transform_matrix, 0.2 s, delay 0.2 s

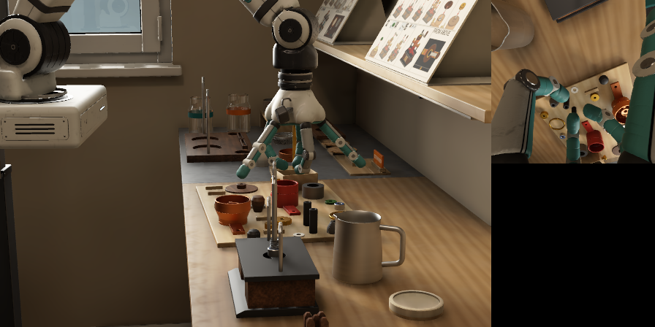R 559 -161 153, 0 0 -100, -34 94 0, 27, tips 0 -22 133, 112 -37 129, 13 17 133, -12 17 132, -113 -37 129. Base. Camera 471 -1559 488, 0 97 -22, 100 0 -1
matrix: -0.940 -0.341 -0.004 0.559 -0.341 0.940 -0.002 -0.161 0.004 -0.001 -1.000 0.153; gripper: 0.027; thumb: 0.000 -0.022 0.133; index: 0.112 -0.037 0.129; middle: 0.013 0.017 0.133; ring: -0.012 0.017 0.132; little: -0.113 -0.037 0.129
base: 0.000 0.000 0.000

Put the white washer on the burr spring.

matrix: -0.666 -0.746 0.003 0.568 -0.746 0.666 -0.004 -0.113 0.001 -0.005 -1.000 0.105; index: 0.112 -0.037 0.130; middle: 0.013 0.018 0.133; ring: -0.013 0.017 0.132
